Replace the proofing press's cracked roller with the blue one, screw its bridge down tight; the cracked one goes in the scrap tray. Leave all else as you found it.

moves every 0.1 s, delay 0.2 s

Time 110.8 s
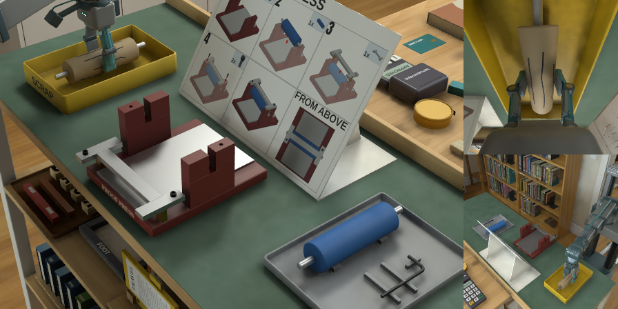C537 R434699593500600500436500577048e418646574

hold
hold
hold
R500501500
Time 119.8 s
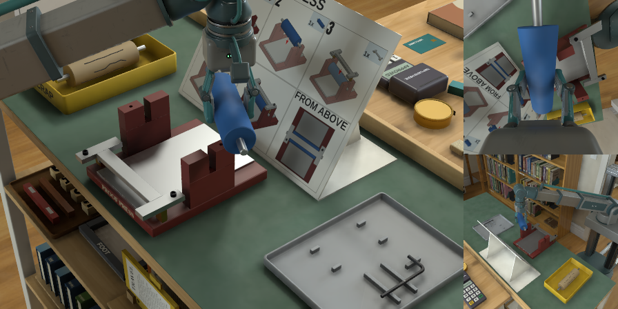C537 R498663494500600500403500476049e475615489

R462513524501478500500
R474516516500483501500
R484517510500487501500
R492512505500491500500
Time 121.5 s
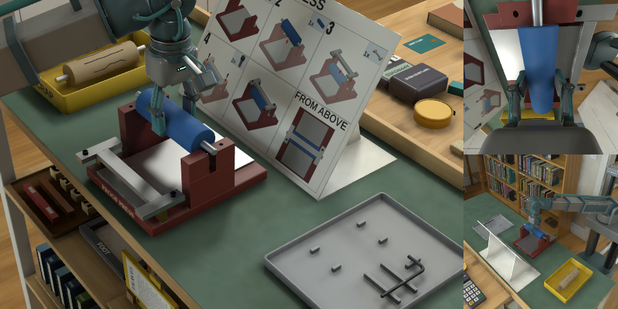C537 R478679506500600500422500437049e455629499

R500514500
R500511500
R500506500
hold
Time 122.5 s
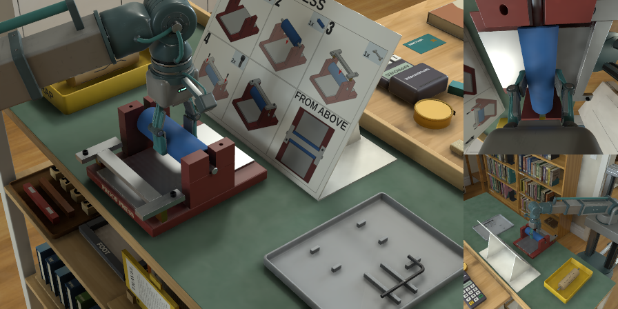C537 R478687507500600500422500437049e454636499

hold
hold
hold
R500497500
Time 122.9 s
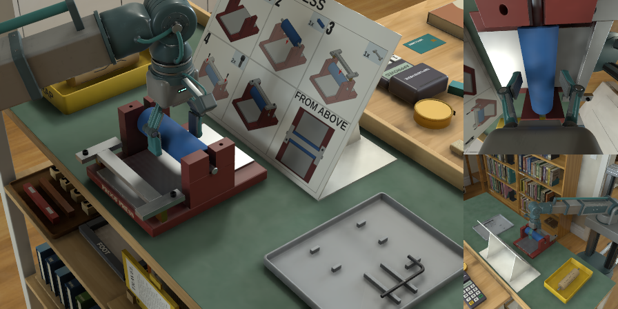C537 R478688507500600500422500437070e455636499

R500484500
R498469498500500500472
R488459491
R476459481
R464476472
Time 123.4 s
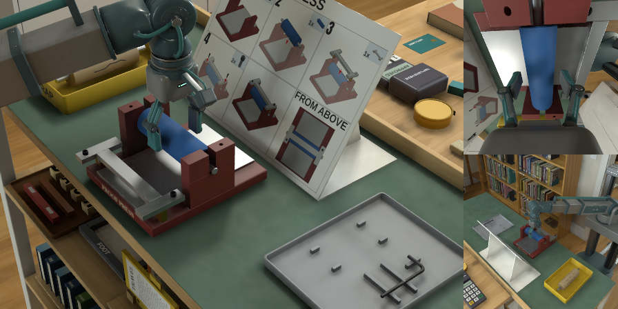C537 R478684506500600500422500437070e455633499

R458495467
R461513470
R469523476
R479525484
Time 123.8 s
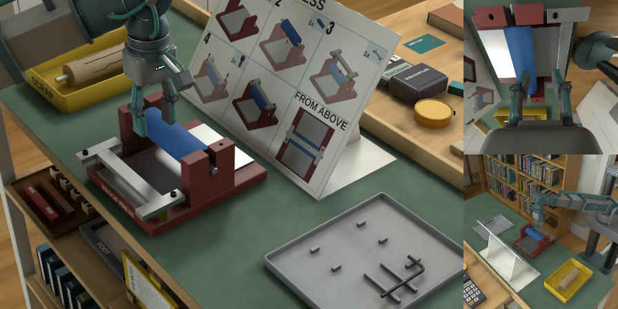C537 R468674499500600500422500437042e446625492

R486522489
R492514494
hold
hold
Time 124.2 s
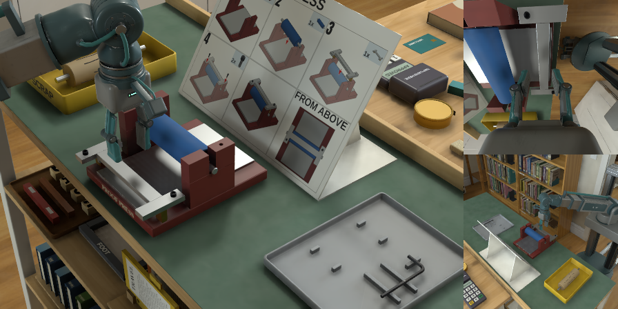C537 R460682492500600500422500437042e437632486

hold
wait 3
R500510499
R500520499
R500525499
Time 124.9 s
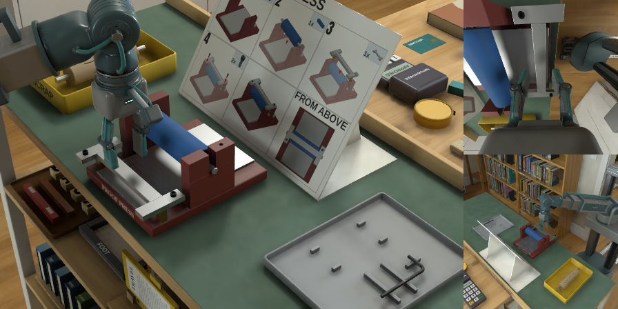C537 R459683492500600500422500437042e436633486

R500523500
R500518500
R500515500
R500510500
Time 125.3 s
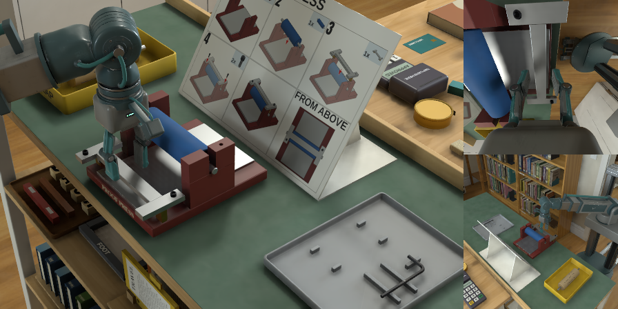C537 R459690491500600500422500437042e436639486

hold
hold
R500500500500500500460
R500500500500500500460
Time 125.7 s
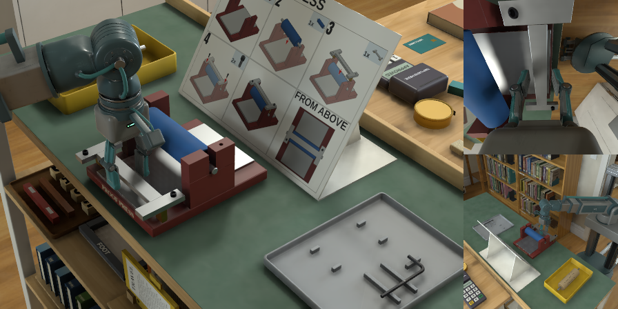C537 R459694491500600500422500437042e435642485

R500500500500500500460
hold
R500500500500500500466
hold
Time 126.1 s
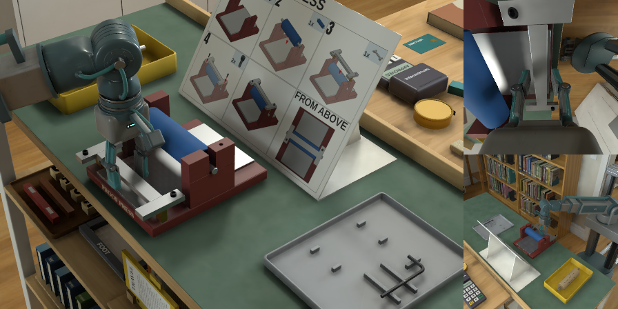C537 R459694491500600500422500437034e435642486

hold
hold
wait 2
R500486500
R500470500
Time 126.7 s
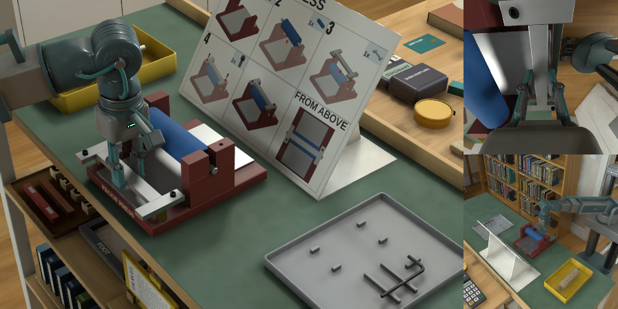C537 R459694491500600500422500437023e435642486

R500451500
R502439502
R508436506
R515439512
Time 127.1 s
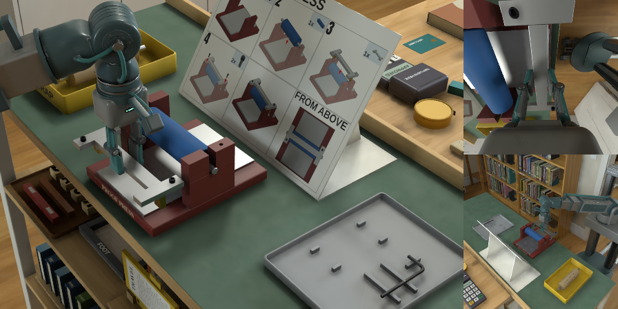C537 R459684491500600500422500437023e436636486

R527456521
R536474528
R538492531
R535502528
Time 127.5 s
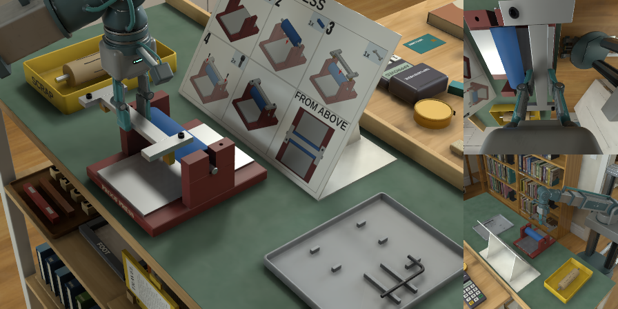C537 R464667496500600500422500437023e440620489

R527506522
R520506516
R512504510
R506501505
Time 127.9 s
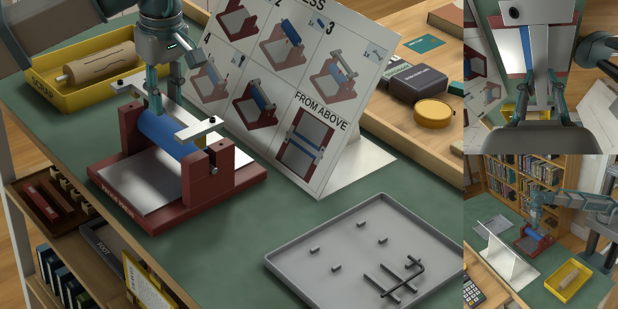C537 R475667505500600500422499437023e452618497

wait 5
R499498499
hold
hold
R499503499
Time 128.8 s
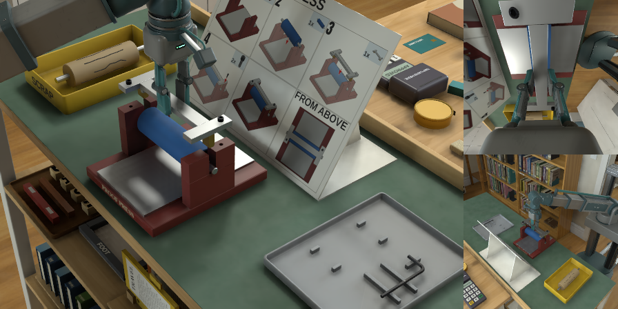C537 R478668506500600500422500437023e455620499

R500509500
R500513500
R500514500
R500513500
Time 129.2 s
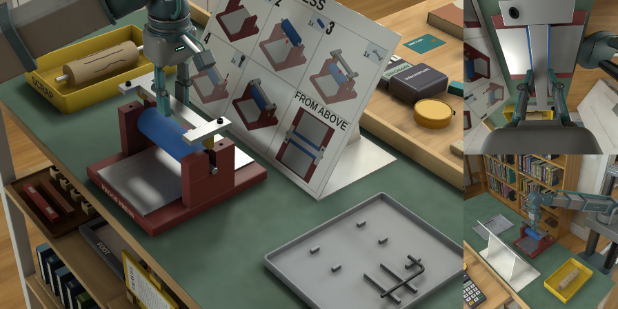C537 R477670506500600500422500437023e455621499

R500512500
R500509500
R500507500
R499504499
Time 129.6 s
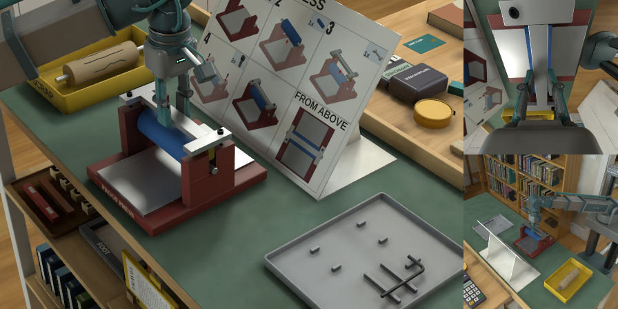C537 R478675506500600500422500437023e455625499

hold
hold
hold
R500500500500500500512
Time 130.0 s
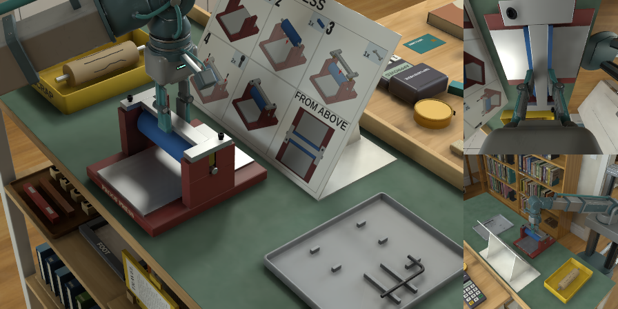C537 R478677506500600500422500437023e455627499

hold
hold
hold
hold
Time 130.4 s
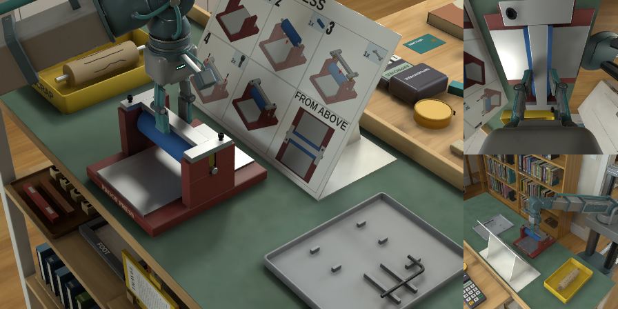C537 R478677506500600500422500437035e455627499

hold
R497483501500492500488
R493468504500482500500
R483462512500467500500
R472469520500455500500
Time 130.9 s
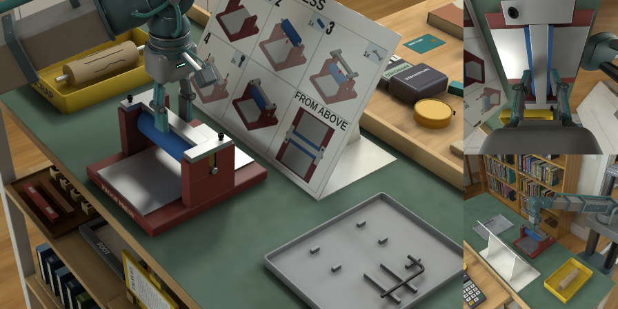C537 R477675506500600500425500434032e455627499

R463481527500447500500
R459491529500444500500
R463500527500449500500
R469508522500455500500
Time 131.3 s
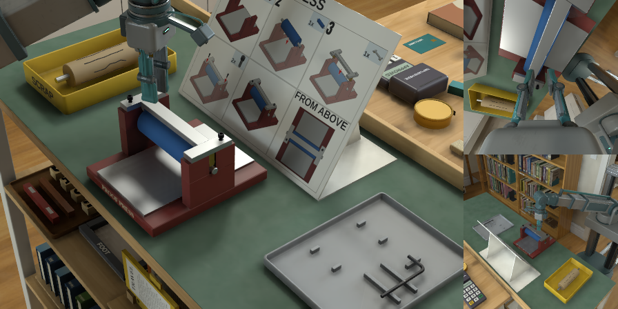C537 R468665513500600500465500406023e448618503

R479514515500466501500
R488518508501475501500
R495517504501485501500
R499515501501493500476
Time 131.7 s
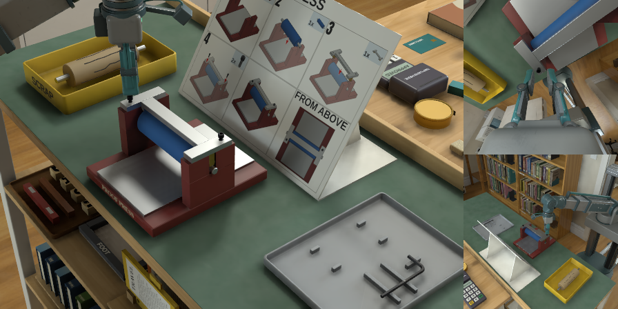C537 R459668519500600500513500401023e438619509

R500510500
hold
hold
R500500500
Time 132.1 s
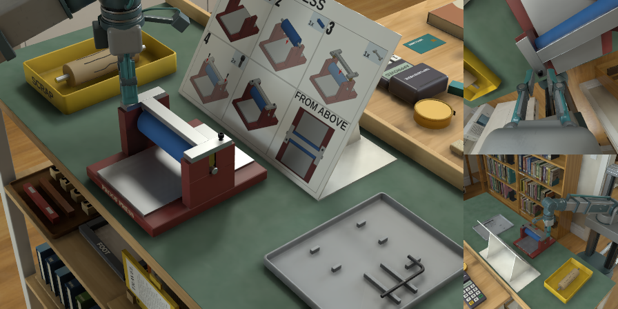C537 R458672520500600501522501402021e437623510

hold
hold
hold
R500500500499523500500
R500500500499546500500
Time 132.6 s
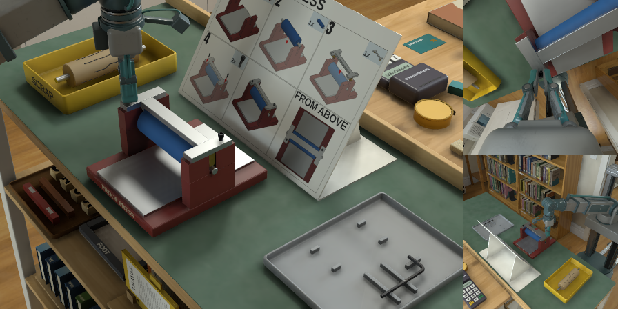C537 R458673520500600501522501402009e437624510

R500500500500565500500
R500500499500572500500
R500500499500574500500
R500500499500575500500
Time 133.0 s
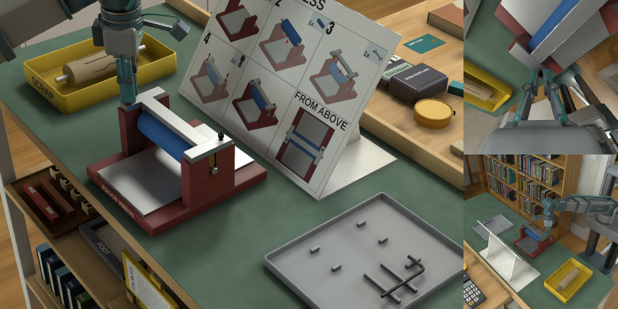C537 R458673520500600500483500401009e436624510

R500500499500575500500
R500500499500575500500
R500500498500574501500
R500500498500574501500
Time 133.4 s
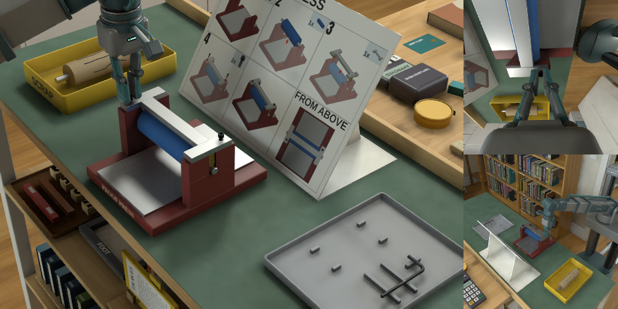C537 R458673520501600501416501446009e436624510

R499500498500575501500
R499500498499575500500
R499500498499575501500
R499500498499575501500
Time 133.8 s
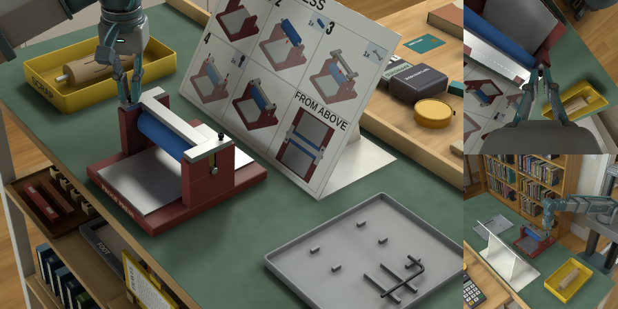C537 R458673520501600501403500526009e437624510

R499500498500575501500
R498500499500575500500
R498500499500574500500
R498500499500574501500
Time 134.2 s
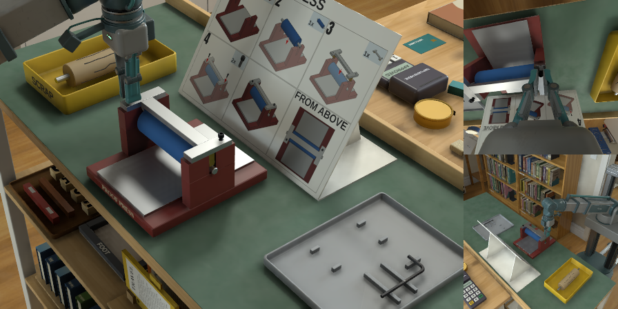C537 R458673520500600500455500589009e437624510

R498500499500574501500
R499500499500575501500
R499500499500575501500
R499500499500575500500
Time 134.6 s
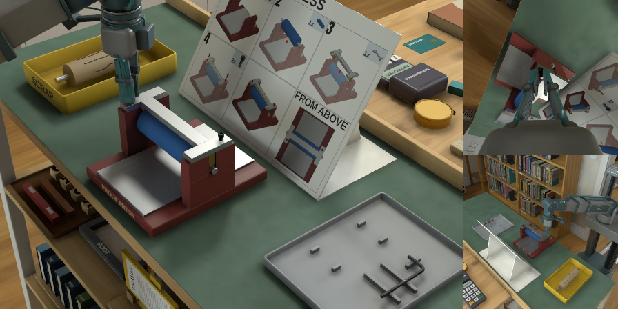C537 R458673520500600500536500593008e437624510

R499500499500575500500
R499500499499575500500
R499500499500574501500
R499500499500574501500
